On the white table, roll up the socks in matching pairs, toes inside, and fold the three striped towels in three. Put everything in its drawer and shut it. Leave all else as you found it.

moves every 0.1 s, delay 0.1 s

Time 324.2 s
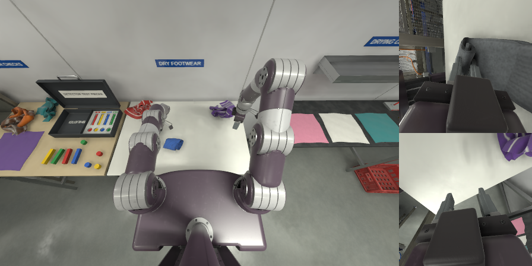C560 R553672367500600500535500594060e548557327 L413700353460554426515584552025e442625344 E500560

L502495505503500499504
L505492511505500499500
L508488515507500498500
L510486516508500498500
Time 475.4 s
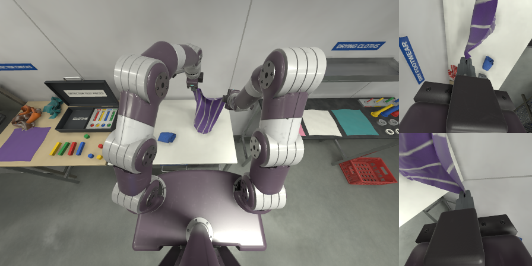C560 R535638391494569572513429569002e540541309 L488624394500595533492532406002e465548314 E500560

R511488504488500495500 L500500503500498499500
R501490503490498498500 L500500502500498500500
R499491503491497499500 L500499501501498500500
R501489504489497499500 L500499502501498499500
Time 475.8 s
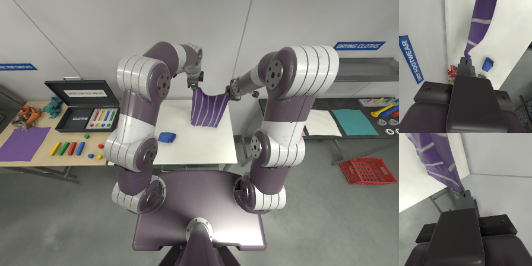C560 R538633394498581559508442581002e541540307 L488625395500594533495533406002e466549314 E500560

R505486505486498497500 L501500503501498499500
R506484507484498495500 L501500504501498499500
R506484508484498495500 L501500504501498499500
R504488505489498496500 L500500503501498499500
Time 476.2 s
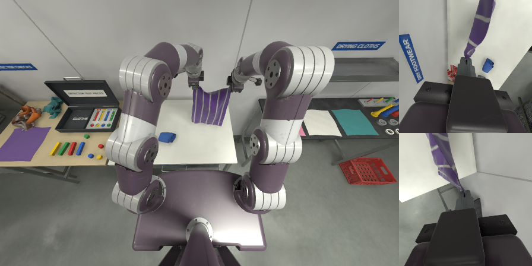C560 R540627397500591541502459591002e541543312 L489625397500594534498534406002e466550316 E500560

R501494501495499498500
hold
R499499497
hold
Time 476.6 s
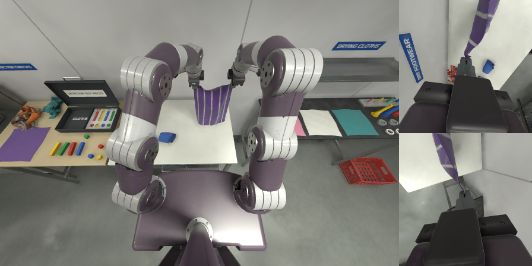C560 R541625398502594534500466594002e541544313 L489625397500594535499535406002e466550315 E500560

hold
hold
L499500500
R499499499
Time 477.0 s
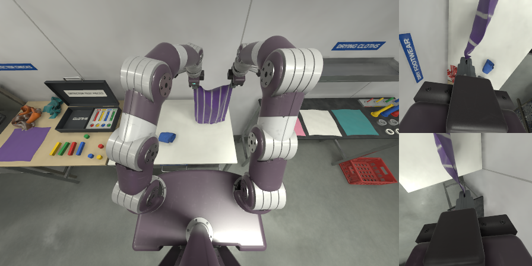C560 R541625398502594534500466594002e541544313 L489625398500594535499535406002e466550316 E500560

hold
R499499498
hold
hold
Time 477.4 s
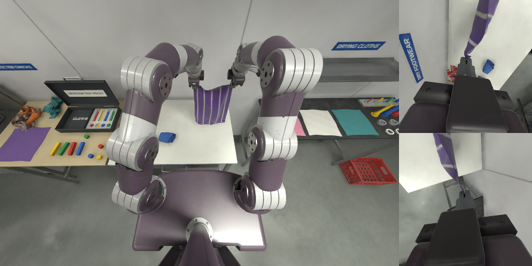C560 R541625398502594534500466594002e541544313 L489625398500594535499535406002e466550316 E500560

L499499499
hold
hold
hold
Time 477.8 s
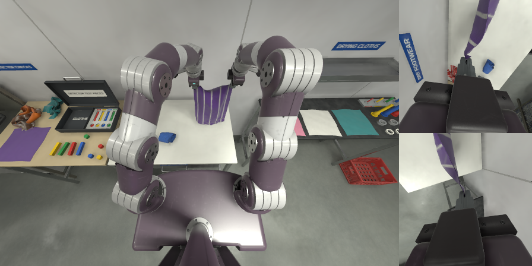C560 R541625398502594534500466594002e541544313 L489625398500594535499535406002e466550316 E500560

hold
hold
hold
hold
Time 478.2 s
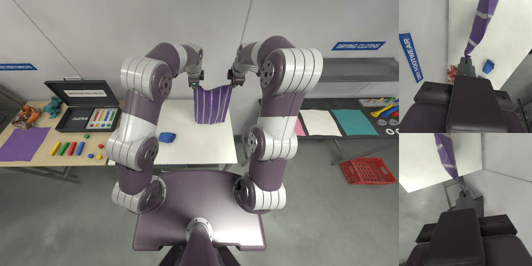C560 R541625398502594534500466594002e541544313 L489625398500594535499535406002e466550316 E500560

hold
hold
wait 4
R504502498 L500502498
R508505497500500501500 L501505497
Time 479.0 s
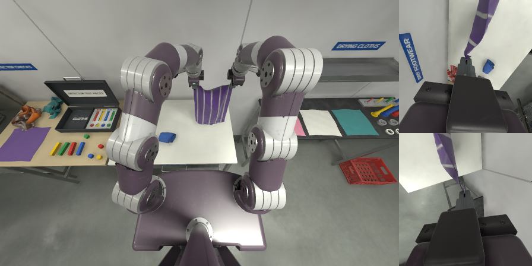C560 R541625398502594534500466594002e541544313 L489625398500594535499535406002e466550316 E500560

R509507496 L501507496
R507509494 L501509494
R503513489499500500500 L500513489499500500500
R500516484498500500500 L499516484498500500500
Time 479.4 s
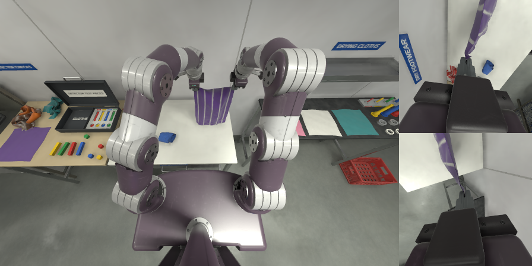C560 R544629396501594534501466594002e542544313 L489629396500594535499535406002e466550315 E500560

R499519479498500500500 L499519478497500500500
R499520476497500500500 L499521475497500500500
R500520475496500500500 L499521475496500500500
R500520476495500500500 L500520476496500500500
